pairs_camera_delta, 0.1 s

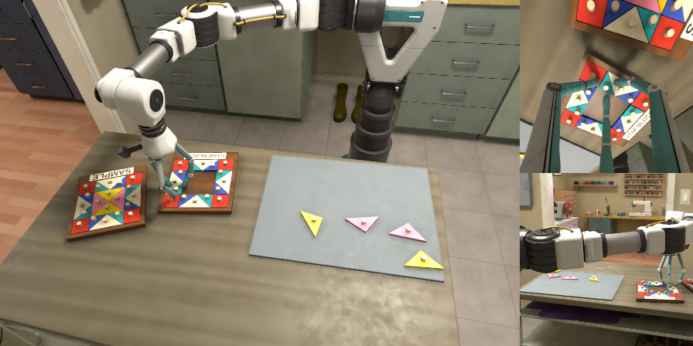R -228 37 971, 7 67 74, 6 -74 67, 33, tips 0 -23 200, 20 11 199, -20 11 200. Base. Camera 758, -7 -67 -73

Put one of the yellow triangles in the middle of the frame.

position x=+7 y=-11 z=-17 rotation rx=+0.0 ry=+0.2 rz=+0.2 grip=+5 thumb thumb_x=+0 thumb_y=-3 thumb_z=+0 index index_x=+3 index_y=+1 index_z=+0 middle middle_x=-3 middle_y=+1 middle_z=+0 | base forward=+0 left=+0 turn_left=+0.0
